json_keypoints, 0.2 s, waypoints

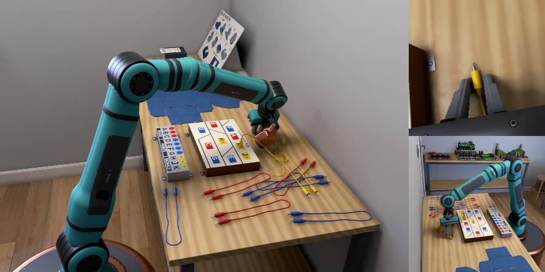R 817 177 815, 7 45 -89, 99 -14 1, 22. Camera 20 -981 1604, 37 78 -51, 90 -43 1
{"arm": {"points": [809.3, 122.7, 922.1, 796.7, 179.7, 815.2, 837.9, 174.0, 815.4]}}

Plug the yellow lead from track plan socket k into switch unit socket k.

{"arm": {"points": [809.4, 122.8, 922.1, 807.4, 178.3, 815.3, 827.2, 175.6, 815.3]}}
